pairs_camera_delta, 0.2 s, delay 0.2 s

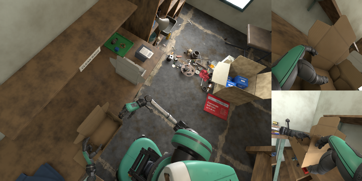R -81 200 1074, -55 75 38, -69 -14 -71, 66, tips 15 7 125, 24 87 125, 6 88 126, -10 41 66, -21 39 60. L -284 356 1002, 43 -77 48, 86 51 4, 81, tips 21 1 124, 24 -94 125, 10 -96 124, -10 -41 64, -22 -39 58. Base. Camera 1965, 13 -37 -92

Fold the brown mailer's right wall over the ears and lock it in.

R: position x=-16 y=-17 z=-4 rotation rx=+7.3 ry=-13.7 rz=-6.5 grip=+1 thumb thumb_x=+0 thumb_y=+0 thumb_z=+0 index index_x=+0 index_y=+2 index_z=+1 middle middle_x=+0 middle_y=-1 middle_z=+0 ring ring_x=+0 ring_y=+0 ring_z=+0 little little_x=+0 little_y=+0 little_z=-1 | L: position x=-1 y=+3 z=+7 rotation rx=-0.2 ry=+0.6 rz=-0.2 grip=-2 thumb thumb_x=-6 thumb_y=-1 thumb_z=+0 index index_x=+0 index_y=+0 index_z=+0 middle middle_x=-4 middle_y=+3 middle_z=+1 ring ring_x=+0 ring_y=+0 ring_z=-1 little little_x=+1 little_y=+0 little_z=-1 | base forward=+0 left=+0 turn_left=+0.0
